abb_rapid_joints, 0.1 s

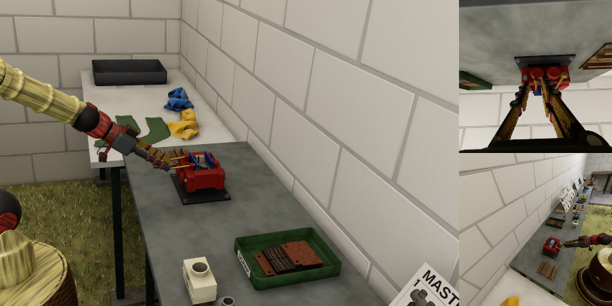R joints 17 -41 47 118 -75 28 95, 440 -258 119, 50 -63 -60, 78 62 -1, 26. Torso joints 17. Base. Camera -655 -839 757, 86 29 -43, 35 -93 7
MoveAbsJ [17.2,-40.9,47.2,118.1,-75.4,27.9,95.5], vmax, fine, tool0;
g_MoveTo 26.0;
Set_torso [17.4];
Set_base [0.0,0.0,0.0];

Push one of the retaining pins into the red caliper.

MoveAbsJ [15.6,-44.5,49.4,119.0,-78.1,29.3,98.6], vmax, fine, tool0;
Set_base [0.1,0.0,0.0];
